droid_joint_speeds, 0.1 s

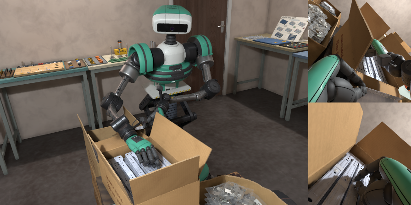R joints 34 46 -5 76 72 -42 -31, 662 -431 872, 44 11 -89, 86 21 46, 0, tips 19 58 116, 22 75 128, 6 44 73, -10 40 66, -22 41 58. L joints 57 -11 -82 81 -18 -47 154, 446 -360 924, 15 -97 -21, -98 -18 11, 0, tips 15 -43 124, 17 -52 126, 7 -45 63, -10 -43 56, -22 -42 51. Torso joints 211. Base. Camera 1391 -742 1483, -83 38 -40, 44 90 -5

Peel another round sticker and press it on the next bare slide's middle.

[0.00, -0.02, -0.01, -0.03, 0.00, 0.02, -0.02, 1.00, 0.000, 0.000, 0.000, 0.000, 0.000, 0.000, 0.000, 0.000, 0.000, 0.000, 0.000, 0.000, 0.000, 0.000, 0.000, 0.00, 0.00, 0.00, -0.01, 0.00, 0.01, 0.00, 1.00, 0.000, 0.000, 0.000, 0.000, 0.000, 0.000, 0.000, 0.000, 0.000, 0.000, 0.000, 0.000, 0.000, 0.000, 0.000, 0.000, 0.000, 0.000, 0.00]
